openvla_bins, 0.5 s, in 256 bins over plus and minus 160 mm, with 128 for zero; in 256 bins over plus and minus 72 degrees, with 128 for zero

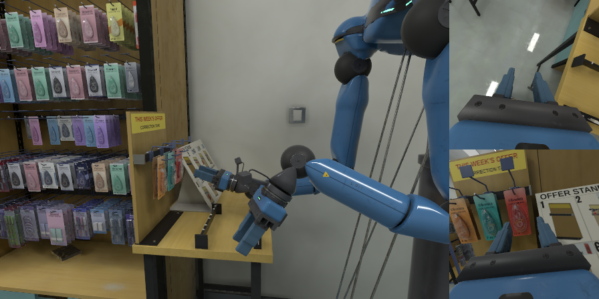R -98 85 965, -94 -32 11, 18 -17 97, 52. L 39 213 562, -55 83 7, -9 -14 99, 40. Base. Camera 410, -2 -99 -14

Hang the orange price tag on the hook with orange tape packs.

159 133 159 125 135 92 141 128 123 186 128 135 129 133 128 128 128
